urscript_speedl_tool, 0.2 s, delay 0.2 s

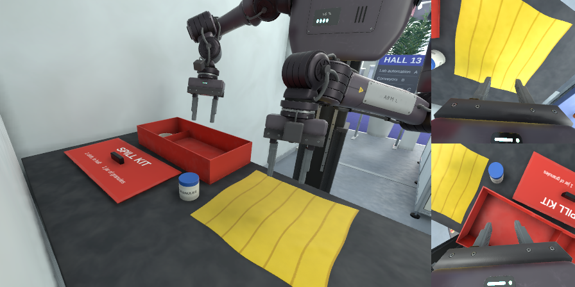R -36 180 650, -9 96 -25, -98 -4 20, 50. L 156 223 381, -7 99 -15, 91 0 -41, 53. Base. Camera 354, 1 38 92, 100 -3 0

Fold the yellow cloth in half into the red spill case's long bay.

speedl(in_tool([0.056, -0.092, 0.057, 0.16, 0.29, -0.58]), a=5) # right
rq_move(140) # right
speedl(in_tool([-0.004, 0.062, 0.028, -0.13, -0.15, -0.50]), a=5) # left
rq_move(140) # left
set_base([0.000, 0.000, 0.00])
